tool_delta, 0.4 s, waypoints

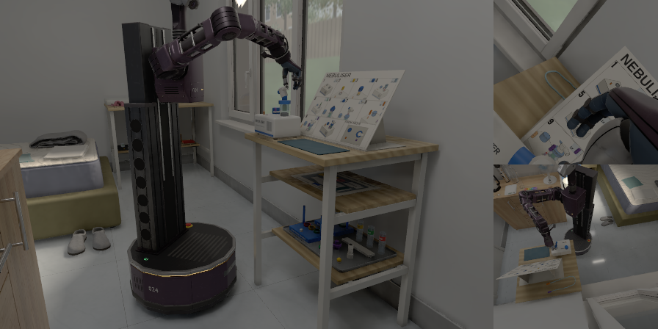R 182 37 1443, 0 100 -1, 84 0 54, 34, tips 10 19 104, 20 65 106, 5 65 105, -8 34 55, -18 33 50. Base. Camera 1024, 0 25 97, 100 1 0

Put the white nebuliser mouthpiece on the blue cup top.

R501499512500500500510t507490502i500500500m500500500r500500501l500500500 B500500500
